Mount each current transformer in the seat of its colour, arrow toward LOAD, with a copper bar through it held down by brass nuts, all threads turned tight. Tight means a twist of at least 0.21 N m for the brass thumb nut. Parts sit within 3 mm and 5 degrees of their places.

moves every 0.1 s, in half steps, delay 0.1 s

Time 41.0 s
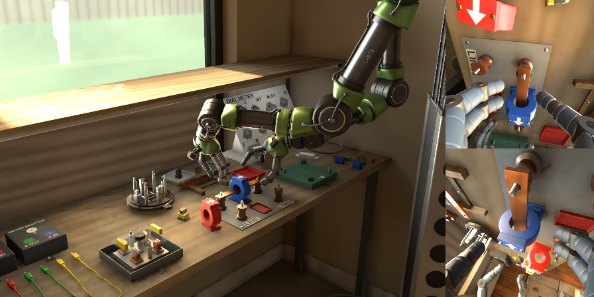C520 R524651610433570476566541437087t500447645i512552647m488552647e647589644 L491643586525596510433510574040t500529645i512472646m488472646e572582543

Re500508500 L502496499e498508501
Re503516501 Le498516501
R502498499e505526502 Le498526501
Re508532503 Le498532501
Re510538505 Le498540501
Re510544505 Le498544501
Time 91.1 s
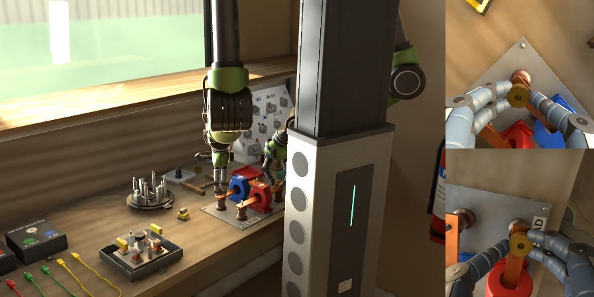C520 R544658604505600498587495451019t500481645i512518645m488517646e630564572 L495658589500600495506505600018t500518645i512482646m488483646e501566497

R503500501500534500500 L502502499500534500500
R503502501500560500500 L502502499500560500500
R503502501500582500500 L502502499500582500500
R503500501500600500500 L502502499500602500500
R503500503500620500500 L504502499500620500500
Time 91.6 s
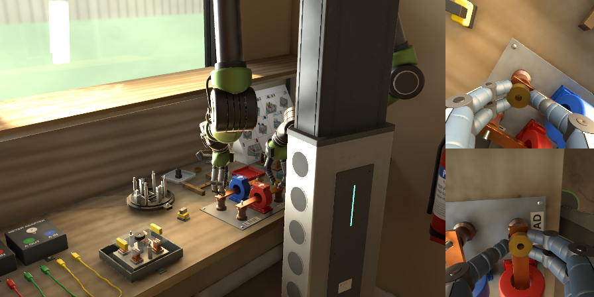C520 R544658604504600496568494427019t500481645i512517645m488516645e630565575 L495658589498600494536506593018t500518645i512482646m488483646e503566498

R503500503502632499500 L504502499501634497500
R503500503502642499500 L504502499501642497500
R503500503502644499500 L504502499501646497500
R505500502502646499500 L503502497499646498500
R504500500501644497500 L503502497499646498500
